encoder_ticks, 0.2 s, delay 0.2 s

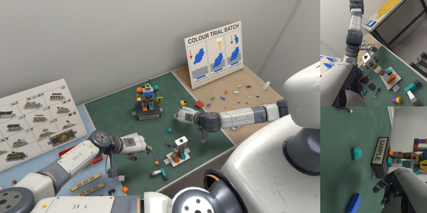R joints 32 39 -76 105 -15 -54 20, 523 -134 49, 57 -41 -71, 58 81 0, 42, tips 15 8 125, 15 86 126, 6 44 75, -10 40 66, -21 39 60. L joints 91 64 -126 112 -39 37 86, 382 181 161, -1 -23 -97, 14 96 -23, 27, tips 15 -18 124, 15 -76 125, 7 -44 74, -10 -40 66, -21 -39 59. Torso joints 810. Base. Camera 40 340 960, 51 -34 -79, -50 -87 5
2408,2490,1186,3245,1880,1429,2275,42,15,8,125,15,86,126,6,44,75,-10,40,66,-21,39,60,3088,2777,613,3328,1599,2464,3027,27,15,-18,124,15,-76,125,7,-44,74,-10,-40,66,-21,-39,59,810,0,0,2048

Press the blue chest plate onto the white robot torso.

2408,2490,1186,3244,1878,1432,2277,42,15,7,125,15,86,126,6,43,74,-10,41,66,-21,39,60,3063,2851,609,3348,1621,2382,3054,27,15,-18,124,15,-76,125,7,-44,73,-10,-40,66,-21,-39,59,809,0,0,2048
